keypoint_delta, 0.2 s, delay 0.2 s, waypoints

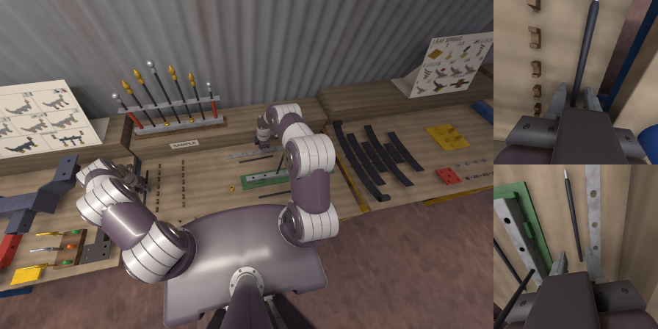R 86 800 537, 0 100 -1, -23 1 97, 35. L -571 892 327, 0 100 0, -98 0 -20, 35. Base. Camera 906, 0 88 48, 100 0 0

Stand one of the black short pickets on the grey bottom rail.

R500500500 L501500500533501506465501492 B500500500
